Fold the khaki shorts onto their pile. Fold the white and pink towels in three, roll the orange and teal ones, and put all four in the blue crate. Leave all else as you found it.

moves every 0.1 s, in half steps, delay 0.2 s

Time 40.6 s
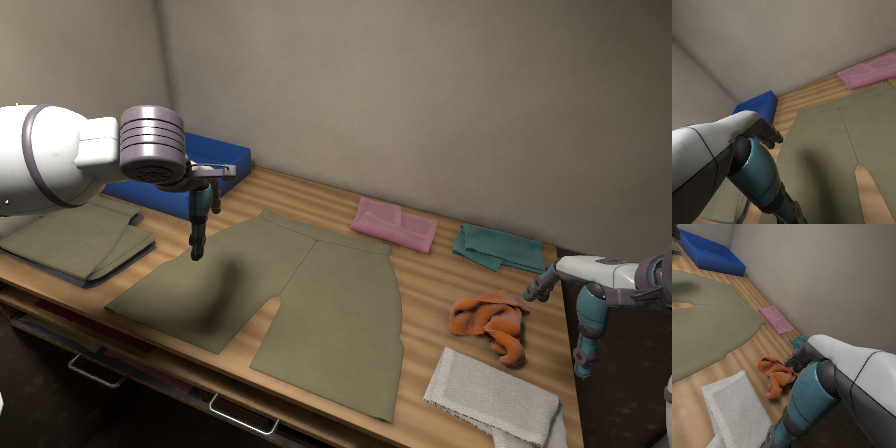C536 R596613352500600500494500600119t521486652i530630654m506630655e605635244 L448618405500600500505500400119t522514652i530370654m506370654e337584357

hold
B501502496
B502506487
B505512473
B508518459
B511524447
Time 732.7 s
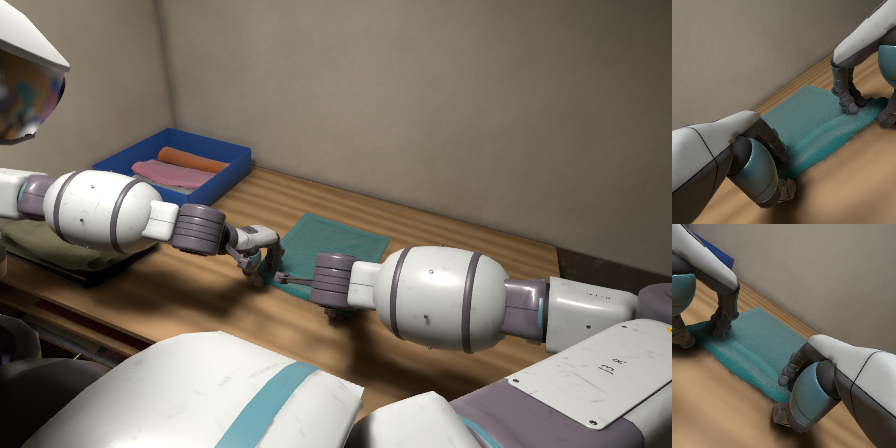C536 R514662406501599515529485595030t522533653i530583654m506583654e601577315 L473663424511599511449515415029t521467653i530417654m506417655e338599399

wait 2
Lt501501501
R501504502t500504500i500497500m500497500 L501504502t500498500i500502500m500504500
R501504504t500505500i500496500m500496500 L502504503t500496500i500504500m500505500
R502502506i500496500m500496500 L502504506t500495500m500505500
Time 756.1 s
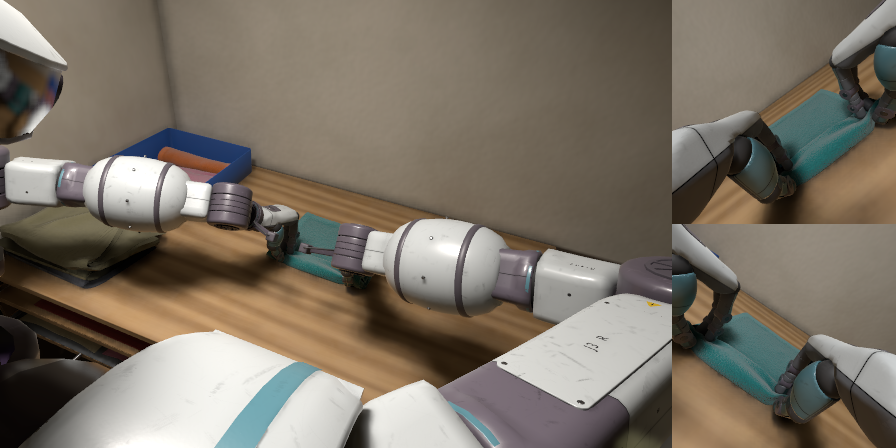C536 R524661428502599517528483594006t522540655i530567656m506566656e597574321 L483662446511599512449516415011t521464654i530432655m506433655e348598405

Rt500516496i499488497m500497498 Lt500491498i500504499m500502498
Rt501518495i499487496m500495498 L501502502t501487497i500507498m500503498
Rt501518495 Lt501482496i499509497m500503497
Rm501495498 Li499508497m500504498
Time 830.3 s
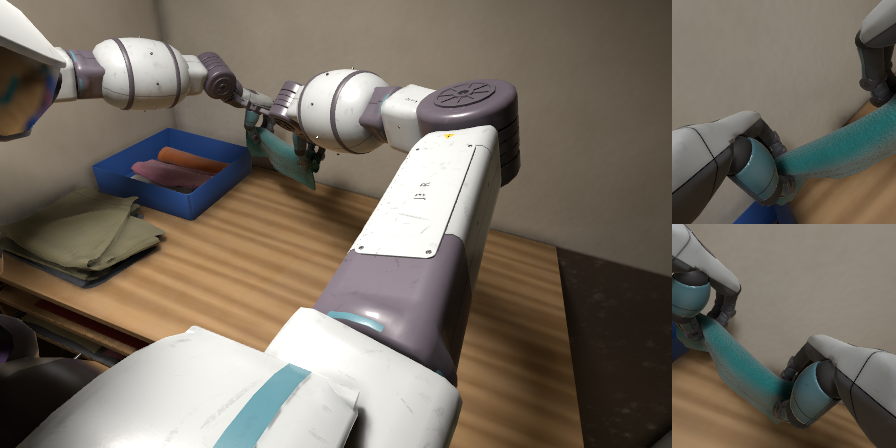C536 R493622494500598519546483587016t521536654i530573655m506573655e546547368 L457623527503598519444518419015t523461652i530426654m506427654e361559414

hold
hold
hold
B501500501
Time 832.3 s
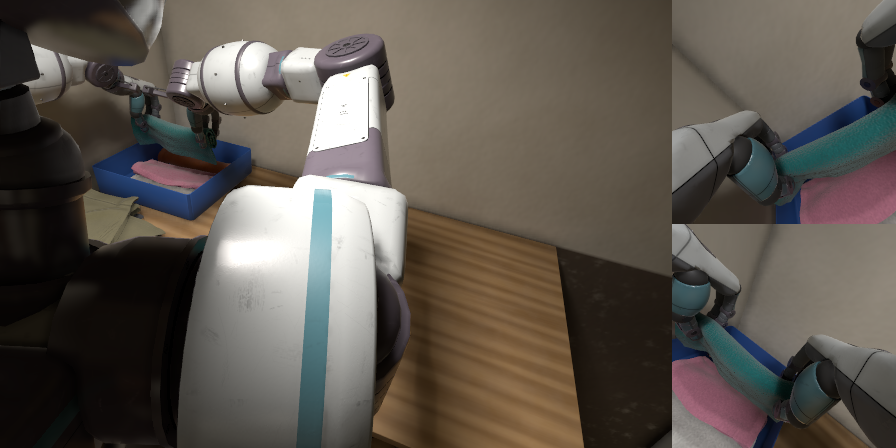C536 R418622518493598518512483598016t522536654i530573655m506573655e513547419 L373623535496598518476517404015t521462653i530426655m506427654e324559395

Lt500497499
hold
hold
hold
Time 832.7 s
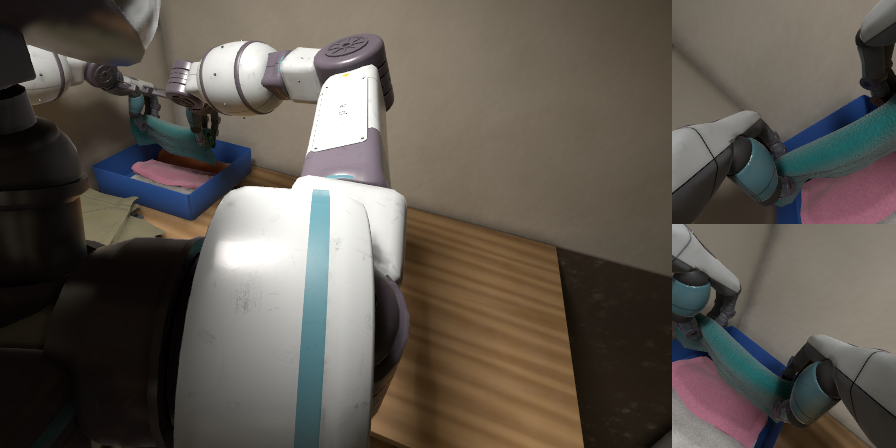C536 R417622518493598518512483598016t522536654i530573655m506573655e513547419 L372623535496598519476517404016t521464653i530426655m506427655e323559395

Lt501495499
hold
Li499504499
hold
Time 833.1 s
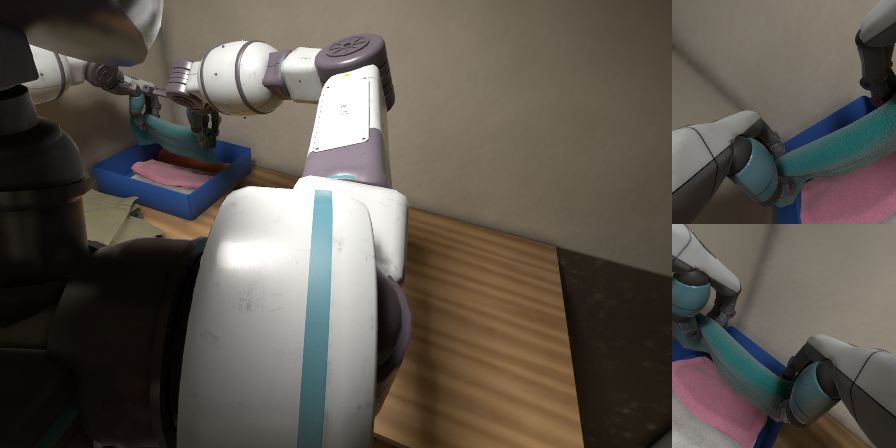C536 R418622518493598518512483598016t522536654i530573655m506573655e513547419 L373622535496598519476517404016t521464653i530426655m506427655e324559395

hold
R501500504 L501500504i500503499
R501502509 L500502510
R500506517 L501506519
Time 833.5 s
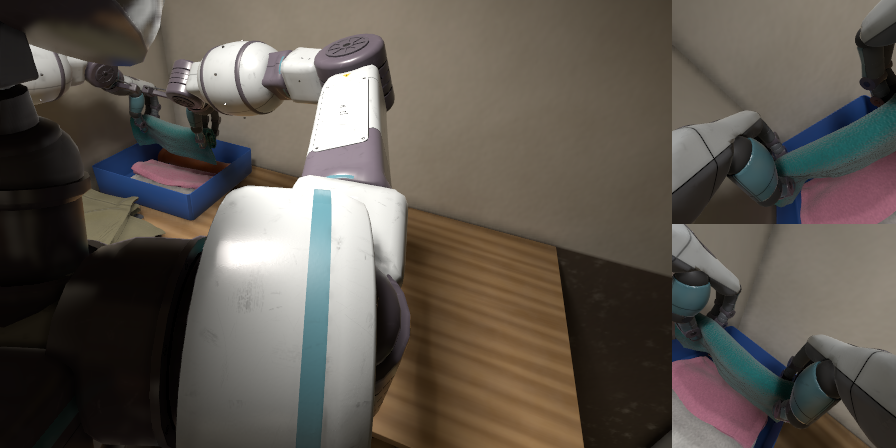C536 R418622518493598518512483598016t522536654i530573655m506573655e513547419 L372623535496598519476517404016t521464653i529427655m506427655e324559395

R501510526502500499500 L501510526502500499500
R501514533 L501514533
R503518535503502500500 L500518534503502500500
R501522533 L503520532
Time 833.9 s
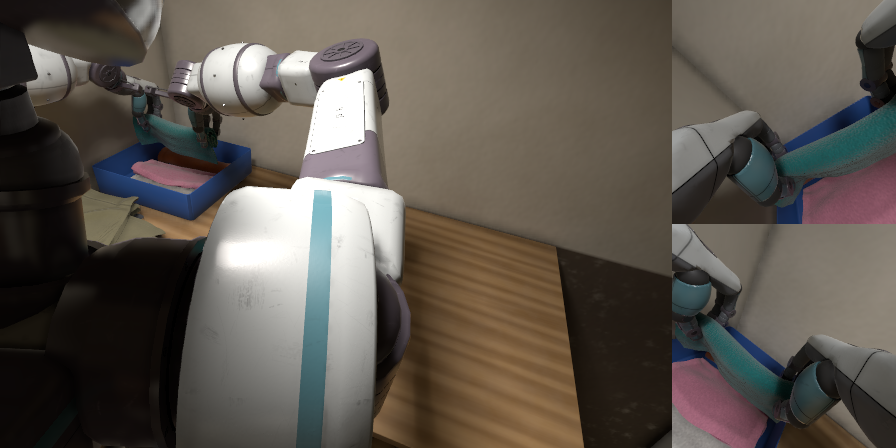C536 R418623522494598518512482598016t522536654i530573655m506573655e511549420 L373624540496598519477518404016t521464653i530427655m506427655e327561398

R504522529e480516502 L502522530
R504522527 L504524527
R505524524 L503524525
R504532519502500499500 L503530522
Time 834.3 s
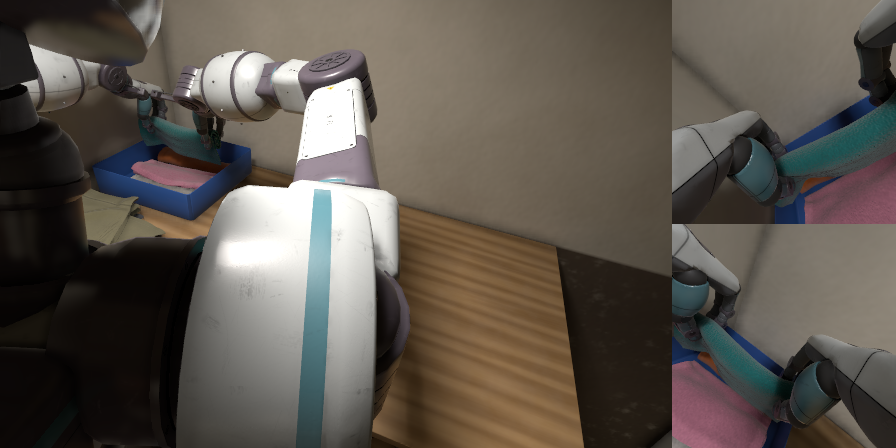C536 R418628529494598519513482598016t522536654i530573655m506573655e506553420 L373629546496598520475518405016t521464653i530427655m506427655e333565402

R505532521 L505534521
R504534517 L503534518
R503536510 L501536512e519516509
R501534504 L502534506e512514506
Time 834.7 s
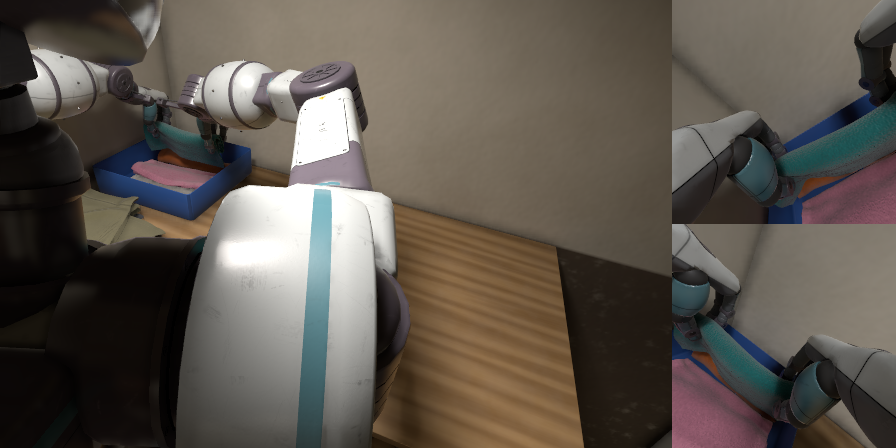C536 R419633533494598519513481597016t522536654i530573655m506573655e503558421 L374634551496598520476519405016t521464653i530427655m506427655e340570406

R501530502 L500526503e507512503
R500520500 L500520500e504510499
R500512500 L500514500
hold
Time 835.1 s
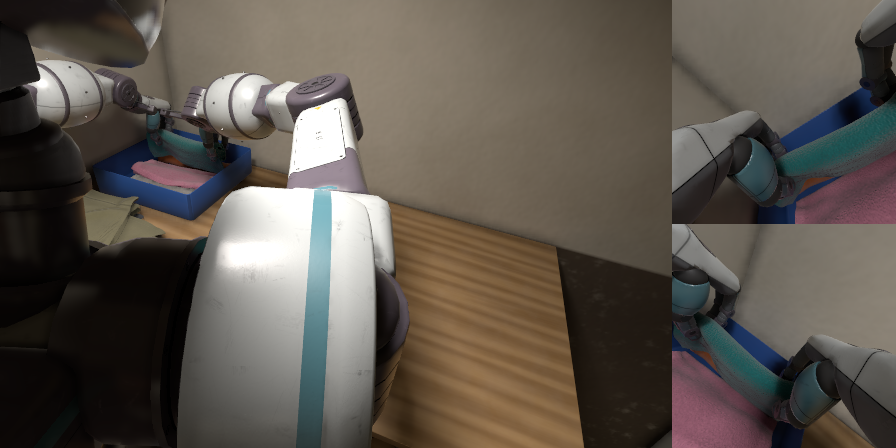C536 R419641535494598520513481597016t522536654i530573655m506573655e501563421 L374641552496598520476519405016t521464653i530427655m506427655e343573407

hold
hold
hold
hold
